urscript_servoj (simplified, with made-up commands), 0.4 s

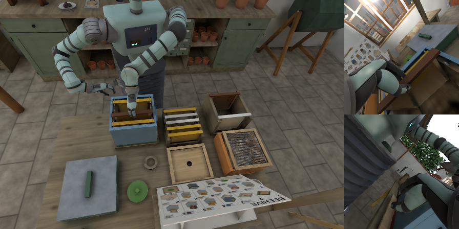R joints -28 48 13 127 138 -84 -57, 223 -262 167, 8 47 -88, 15 87 48, 30, tips 12 17 105, 18 60 105, 4 60 106. L joints 120 5 -105 74 94 -63 108, 484 -191 262, 0 0 -100, -97 26 0, 15, tips 14 -25 104, 18 -52 105, 3 -53 105. Torso joints 248. Base. Camera 995 -264 985, -49 29 -82, 41 91 8
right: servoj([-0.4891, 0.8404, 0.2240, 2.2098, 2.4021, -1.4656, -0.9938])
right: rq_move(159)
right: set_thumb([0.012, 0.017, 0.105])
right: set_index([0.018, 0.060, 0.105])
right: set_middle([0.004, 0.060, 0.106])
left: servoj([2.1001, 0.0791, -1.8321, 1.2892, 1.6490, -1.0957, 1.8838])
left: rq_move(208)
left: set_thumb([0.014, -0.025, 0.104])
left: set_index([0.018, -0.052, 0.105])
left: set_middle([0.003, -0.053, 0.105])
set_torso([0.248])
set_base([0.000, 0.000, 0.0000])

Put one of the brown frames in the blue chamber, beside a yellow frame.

right: rq_move(158)
right: set_thumb([0.013, 0.017, 0.105])
right: set_index([0.017, 0.060, 0.105])
right: set_middle([0.004, 0.061, 0.106])
left: servoj([2.0501, 0.0437, -1.8629, 1.2678, 1.5840, -1.0690, 1.9184])
left: rq_move(255)
left: set_thumb([0.016, -0.042, 0.098])
left: set_index([0.017, -0.041, 0.101])
left: set_middle([0.003, -0.048, 0.103])
set_base([0.000, 0.000, 0.0006])
